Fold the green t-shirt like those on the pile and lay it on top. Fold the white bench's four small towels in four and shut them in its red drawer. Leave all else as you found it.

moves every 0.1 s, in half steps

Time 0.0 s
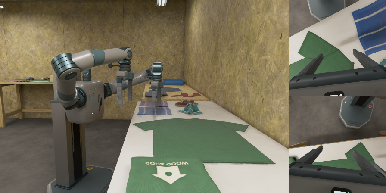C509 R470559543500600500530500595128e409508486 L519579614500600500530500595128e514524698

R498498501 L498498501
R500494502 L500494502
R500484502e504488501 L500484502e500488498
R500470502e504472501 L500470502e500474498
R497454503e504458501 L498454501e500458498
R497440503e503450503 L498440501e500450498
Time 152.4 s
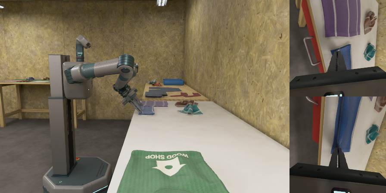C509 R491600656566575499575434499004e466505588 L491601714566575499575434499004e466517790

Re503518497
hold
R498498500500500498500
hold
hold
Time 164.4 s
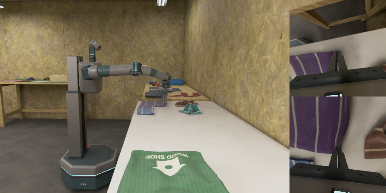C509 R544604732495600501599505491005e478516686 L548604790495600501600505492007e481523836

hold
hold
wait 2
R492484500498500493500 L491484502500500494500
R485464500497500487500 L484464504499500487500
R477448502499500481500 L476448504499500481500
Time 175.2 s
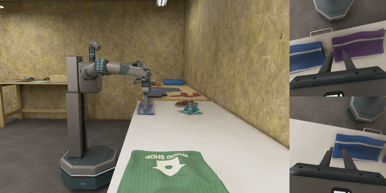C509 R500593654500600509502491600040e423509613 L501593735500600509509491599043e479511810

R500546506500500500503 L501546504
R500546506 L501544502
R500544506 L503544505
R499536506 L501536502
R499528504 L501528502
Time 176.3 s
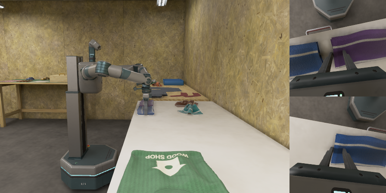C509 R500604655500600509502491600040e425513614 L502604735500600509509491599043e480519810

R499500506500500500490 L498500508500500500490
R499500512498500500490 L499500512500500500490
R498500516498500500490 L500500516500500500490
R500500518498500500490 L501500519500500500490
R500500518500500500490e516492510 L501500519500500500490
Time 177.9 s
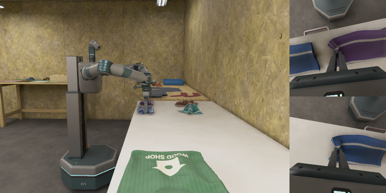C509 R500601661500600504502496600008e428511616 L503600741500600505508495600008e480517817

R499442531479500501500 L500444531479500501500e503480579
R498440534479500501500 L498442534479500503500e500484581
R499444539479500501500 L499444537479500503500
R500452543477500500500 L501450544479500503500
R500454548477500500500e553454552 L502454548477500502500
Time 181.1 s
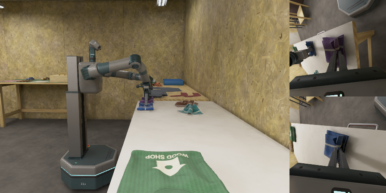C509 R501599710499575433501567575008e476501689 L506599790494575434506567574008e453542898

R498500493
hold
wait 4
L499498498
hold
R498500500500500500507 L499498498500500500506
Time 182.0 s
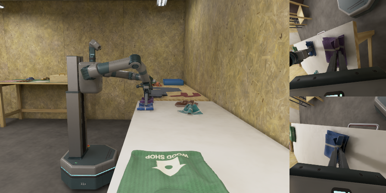C509 R501599709499575433501567575008e476501689 L506599789494575434506567574008e453543897

R499496498 L497496497
R499494496500500500517 L497492495500500500513
R498490493 L498490493
R498490491 L498488491
R499490504504500501500 L499490504504500499500
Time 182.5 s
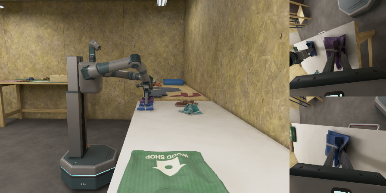C509 R501598709499575433501567575025e475500688 L506598788494575434506567574024e453542897

R500494527510500500500 L502492525511500499500
R499494545516500500500 L503494546515500498500
R499494555519500499500 L505494555519500499500
R498494557519500499500e500496506 L504494559519500499500
R500494558521500499500e500496506 L502492556521500499500
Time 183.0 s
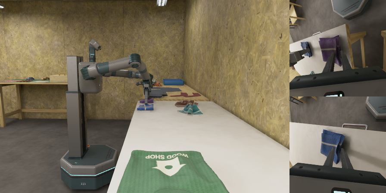C509 R501597719499582442501558582025e475499688 L507597798495582442507558581024e452538899

R504486542521500499500 L505484545521500497500
R508474525525500500503 L508474527523498498504
R515458508529500499500 L512460511530496497500
R521448499535500499500e485488451 L514448503535494499500e540430454
R523440498540500498500 L516438502542494498500
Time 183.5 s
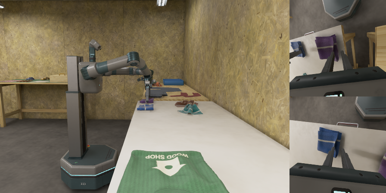C509 R504590723499591460501540591028e472495681 L509590803497592460505540591028e455529897

R523436498544500499500 L517434504544492497500
R521442497540500498500 L515440506538492497500
R517454498532500498503 L511452505530494497503
R510470500519500499500 L507470504519496499500
hold
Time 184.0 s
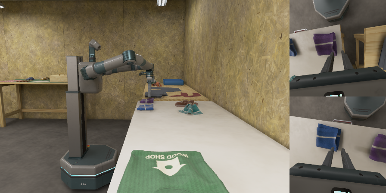C509 R508580723500598482501518598031e466493664 L512580804500598482501518598031e462515887

L500494502504500499500
hold
R498496500
hold
hold
hold
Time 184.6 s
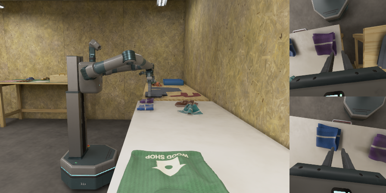C509 R508580723500598483501517598031e465493664 L512580804500599483502517599031e463514886

B501499500
B504495500
B509488500
B515481500
B520474499
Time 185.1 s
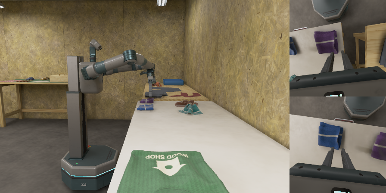C509 R510579720500598482501518598031e469493659 L514580802500598482502518598031e467514881

B525467499
B530461499
B534457499
B537453499
B539450499
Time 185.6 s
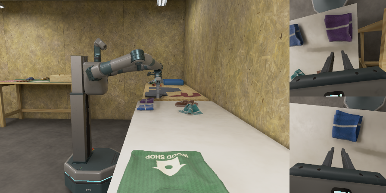C509 R528580696500598482502518598031e485493637 L532580777500598483502517598031e484514858

B541447499
B542446498
B542446498
B541447498
B540448499
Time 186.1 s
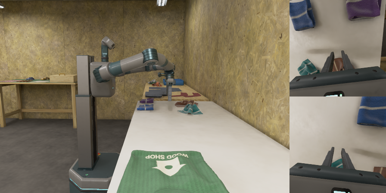C509 R551580665499598483502517598031e507493606 L555580746500599483503517598031e507514828

B538451499
B535455499
R498498501 B531460499
B527465499
B522471499
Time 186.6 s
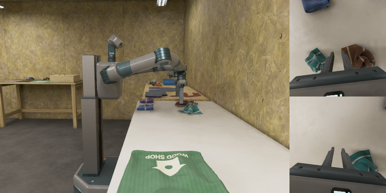C509 R568580640499599483503517598031e525493582 L573580721500599483503517599031e525514804

B517477499
B512485499
B507492500
hold
hold
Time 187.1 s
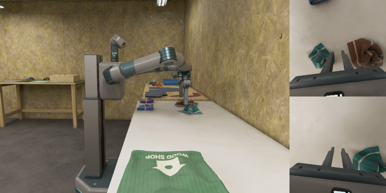C509 R574580633499599483503517598031e530493574 L579580714500599483503517598031e531514796

hold
hold
hold
hold
hold
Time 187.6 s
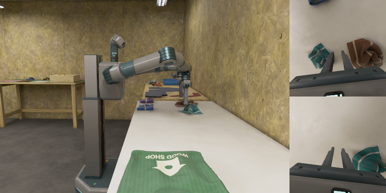C509 R574580633499598483503517598031e530493574 L579580714500599483503517598031e531514796

hold
R511498505504498499500 L495500497502508499500
R528498511508496500503 L492502492502516499500
R545500517513494499500 L487504484505526497500
R558500525516492500504 L484504480507532496500
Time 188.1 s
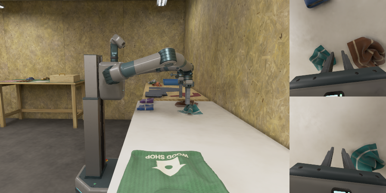C509 R579580635500599487500513599035e531495575 L578580713499599485513515598031e532514795

R561502528516490500500 L483506479507536496500
R561502530516490500500 L481506479507538496503
R558504531515490500500 L481506479507538496500
R556504533515490500500 L481506479507538496500
R551504535513490499500 L481506479507538496500
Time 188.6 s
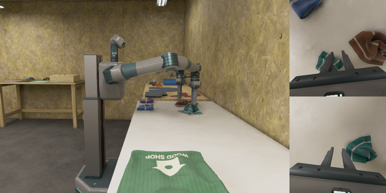C509 R592581642499600499493501600035e535501579 L574582708499600491540509591034e535514790

R547506536511490499503 L481506477507538496500
R544506538507490498500 L483506477508538494500e513496472
R540510537505492497500 L483506479508538494500e514496470
R538514538505492497500 L481506479507538496500e514498470
R535520540504492499500 L481506479507538496503e514500470
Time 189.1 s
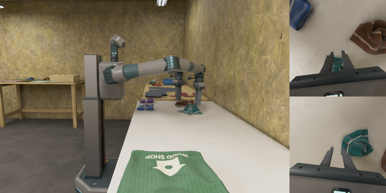C509 R600583649499600503487497599038e539505588 L571584704500600496562503578034e537513785

R533528541502492499500 L481506479507538496500e511498474
R531534543502492499500e523532564 L483506479507538496500
R528542544500492498500 L483506479507538496500
R524542543500492498500 L483506479507538496500
R519538538500494498500 L484506482505532495500
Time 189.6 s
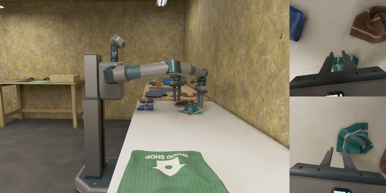C509 R607591659499600505480495598038e543512600 L567586699503600501583497556037e539512779

R514530528 L487504486505524497500
R506516518500498500500 L492500492502514499500
hold
hold
hold
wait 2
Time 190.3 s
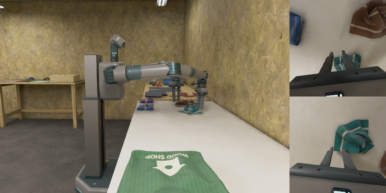C509 R609595662499600505479495598038e544515605 L566586698504600502587495549037e540512777

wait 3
R499504498
R499514498
R497524497
R497530497
R497534497
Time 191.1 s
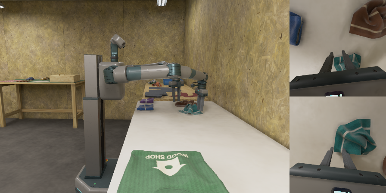C509 R609598662499600505479495598038e544517605 L567586698504600502587495549037e540512777

R499534498
R499530498
R498522500
hold
R498506500500500498497
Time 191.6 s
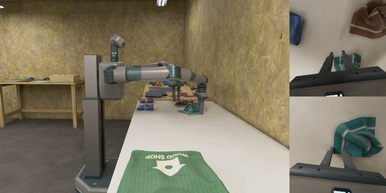C509 R609604662499600505479495598038e545520605 L566586698504600502587495549037e540512777

R498504500500500500496
R498504500500500500500
R498504500500500500503
hold
hold
hold
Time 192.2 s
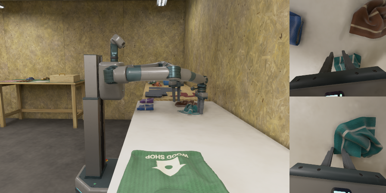C509 R609604662499600505479495598034e545520605 L566586698504600502587495549037e540512777

hold
hold
hold
hold
R495504503500500500490
R494504507500500500490
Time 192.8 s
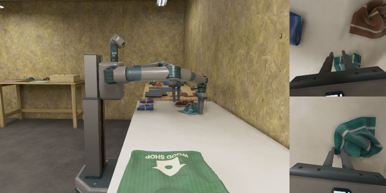C509 R609604662499600505479494598027e545521605 L566586698504600502587495549037e540512777

R495502511500500500490
R494502515500500500490
R494502515500500500491 L498498500
R494502515500500500492
R495502511500500500495
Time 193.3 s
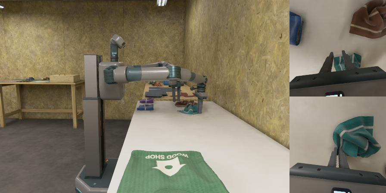C509 R609604665499600505479495598006e545521607 L566586698504600502587495549037e540512777

R494502509
R494504507
hold
hold
hold
R496500491498504500500
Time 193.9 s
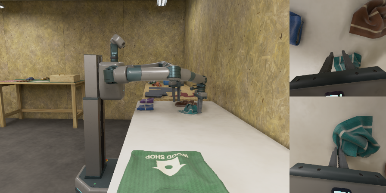C509 R608604665499600505479495598006e545520607 L566586698504600502587495549037e540512777

R495494478498506500500
R495488464496510499500
R494482451494512499500
R493476447494516499490
R493474447494516499500
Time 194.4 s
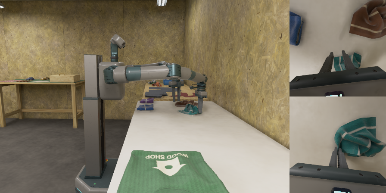C509 R608601657500600502487498599004e544518602 L566586698504600502587495549037e540512777

R495478455496514501500
R496482466496510501500
R497488479
hold
hold
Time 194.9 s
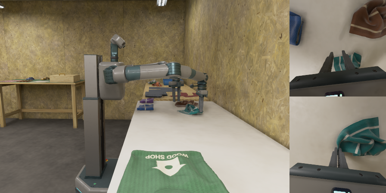C509 R608598652500600500493500600004e543515597 L566586698504600502587495549037e540512777

hold
hold
hold
L501502486500502500500
L503504470
L507510454500504500500
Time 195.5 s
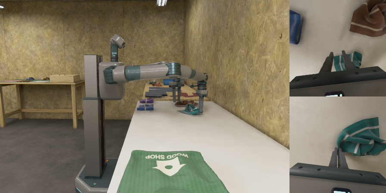C509 R608598652500600500492500600004e543515597 L567587695504600502588495548037e541513776

L511516447500504500500
L512522445500506500500
L511526449
L509530457500504498500
L505532464500504498500
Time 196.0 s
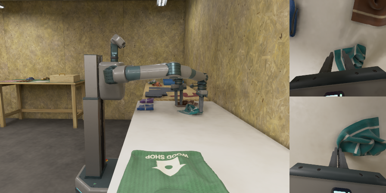C509 R608598652500600500492500600004e543515598 L570592684504600503589495545037e545516765

L504534474
L502536482
L501542488
L500546490
L500544494e503524488
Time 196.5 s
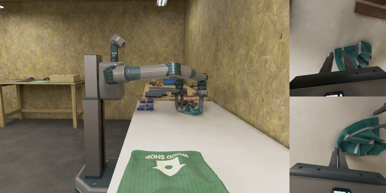C509 R608598652500600500492500600004e543515597 L571601681504600503590495544037e546522760

Re502502509 L500534498
L498520500
hold
hold
hold
hold
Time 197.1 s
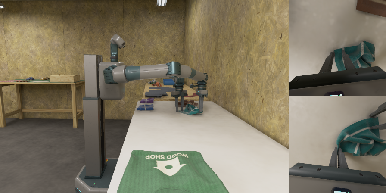C509 R607598652500600500492500600004e543515598 L571604680505600503590494544037e546523760

L501500502500500500491
L505500503500500500482
L509502506
L511502507500500502491
L512502509
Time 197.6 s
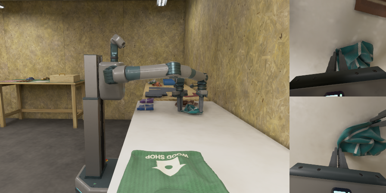C509 R607598652500600500492500600004e543515598 L572604681505600503590494544010e546523760

L510502509500500500495
L509502506500500500495
L505502505
hold
hold
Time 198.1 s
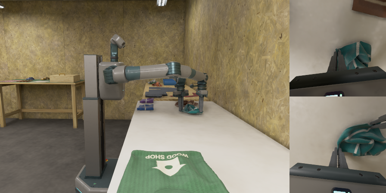C509 R607598651500600500492500600004e543515598 L574604682505600502590495544005e546523760

L500502502500500500490
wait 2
R492486498500510500500 L494488507500502500500
R484474496500518500500 L489472512500504500500
R477460494500524500500 L484456516500506500500
R471454493500526500500 L482446516500508502500
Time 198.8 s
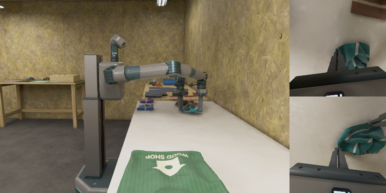C509 R606595651500600500500500600004e542512596 L573601683505600502590495542004e546521763

R469448490500528500500 L482440516500510502500
R467448492500532500500 L481438518500510502500
R467446492500534500500 L481436520500510502500
R465444493500536502500e485456484 L479434517500510502500
R463440493500536502500e482454481 L479432519500510502500
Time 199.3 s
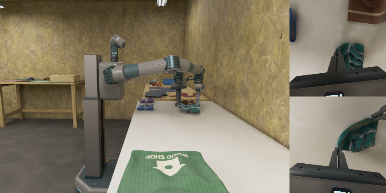C509 R600585649500600500523500597004e539504590 L569588687504600501593496536004e544514768

R459438492500538502500 L479430519501510502500
R457438491500538500500 L481430520501512502500
R456438493500540500500 L481428520500512502500
R454438493500540500500 L481428520500512502500e487460519
R454436493500542502500 L481428520500512502500
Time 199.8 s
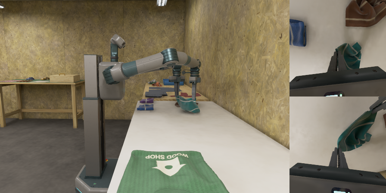C509 R591572647501600500549500587004e534493584 L565573691503600501596497529004e541506772

R452436494500542502500 L481428520500512500500
R452436494500542500500 L481430520500512500500
R450438494500542500500 L483432520500512502500
R450436494500542500500 L483434518501512502500
R450436494500542502500e470454486 L483436518501512502500
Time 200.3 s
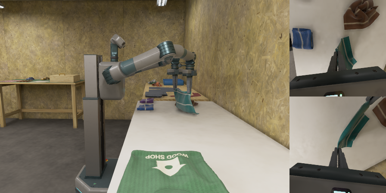C509 R581559646501600500573500568004e528483579 L562559695502600500598498521004e538499776

R450438496500542502500e470454488 L484438516500514502500
R450440496500542502500e469456490 L484440516500514502500
R449444498500540500500e470458488 L484442516500512502500
R449446498500540500500 L485446517502512500500
R451448496500538500500 L486448515502512500500
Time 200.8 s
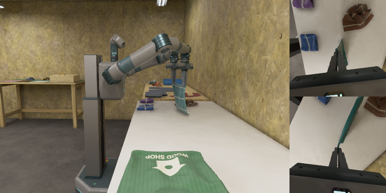C509 R571546645500600500590500544004e521473576 L559546699501600500599499512004e535493779

R453452497500538500500 L488452514501512502500
R455454497500536502500 L488454514500510502500
R455458499500536502500 L489460512500510502500
R456462501500534502500 L489462512500510500500e491482504
R458466502500532500500 L489466510502510500500
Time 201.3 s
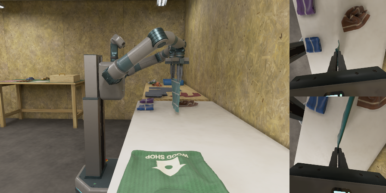C509 R562537645500600500598500518004e515466574 L557537701500600500600500504004e533489780

R461470500498530500500 L490470508502508500500
R465474501498528500500e479472503 L490476506502508500500e494484500
R469480500498524500500e481476503 L492480506500508500500e491482502
R477488500500516502500e489484503 Le493486502
Re497494503
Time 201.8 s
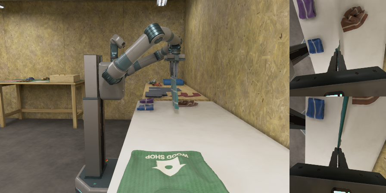C509 R555532646500600500600500500004e510460573 L555532702500600500600500499004e531485781

hold
L498500501502500500500
L498500501
hold
hold
